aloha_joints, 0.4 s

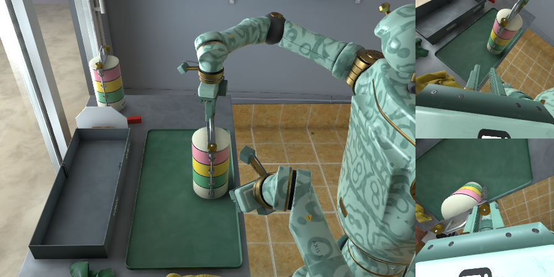R joints 109 43 -89 96 -123 119 25, 516 -223 241, 0 0 -100, -23 -97 0, 24. L joints 77 53 -56 129 104 -78 -147, 457 102 261, 34 -62 -71, -88 -48 0, 22. Torso joints 290. Base. Camera 545 688 906, -2 -77 -64, -100 2 0
[1.351, 0.933, -0.973, 2.252, 1.821, -1.366, -2.570, 0.20, 1.905, 0.755, -1.556, 1.672, -2.139, 2.085, 0.445, 0.22, 0.290, 0.000, 0.000, 0.000]

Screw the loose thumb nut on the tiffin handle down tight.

[1.351, 0.933, -0.974, 2.252, 1.820, -1.366, -2.570, 0.20, 1.827, 0.751, -1.449, 1.670, -2.243, 2.175, 1.255, 0.00, 0.290, 0.000, 0.000, 0.000]
